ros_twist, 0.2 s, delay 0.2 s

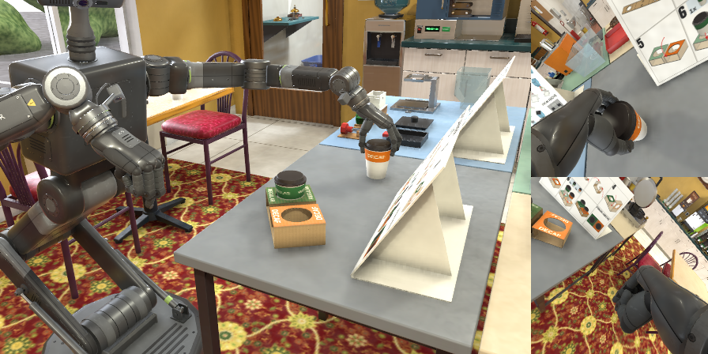R 469 -249 212, 0 0 -100, 97 25 0, 0, tips 21 44 81, 18 47 124, 6 43 75, -10 40 66, -22 39 60. L 641 500 85, 0 0 -100, -98 -19 0, 68, tips 15 -7 124, 21 -90 125, 4 -90 125, -12 -85 121, -28 -87 109. Base. Camera 1024 -762 566, -48 78 -40, 86 51 -4

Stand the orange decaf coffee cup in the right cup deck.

right_twist: {linear: {x: 0.000, y: 0.000, z: 0.000}, angular: {x: 0.00, y: 0.00, z: 0.00}}
right_gripper: {position: 0.000}
right_thumb: {thumb_x: 0.000, thumb_y: 0.000, thumb_z: 0.000}
right_index: {index_x: 0.000, index_y: 0.000, index_z: 0.000}
right_middle: {middle_x: 0.000, middle_y: 0.000, middle_z: 0.000}
right_ring: {ring_x: 0.000, ring_y: 0.000, ring_z: 0.000}
right_little: {little_x: 0.000, little_y: 0.000, little_z: 0.000}
left_twist: {linear: {x: -0.002, y: 0.002, z: 0.150}, angular: {x: 0.00, y: 0.00, z: 0.00}}
left_gripper: {position: 0.053}
left_thumb: {thumb_x: 0.000, thumb_y: 0.000, thumb_z: 0.000}
left_index: {index_x: 0.000, index_y: 0.000, index_z: 0.000}
left_middle: {middle_x: 0.000, middle_y: 0.000, middle_z: 0.000}
left_ring: {ring_x: 0.000, ring_y: 0.000, ring_z: 0.000}
left_little: {little_x: 0.000, little_y: 0.000, little_z: 0.000}
cmd_vel: {linear: {x: 0.000, y: 0.000}, angular: {z: 0.00}}
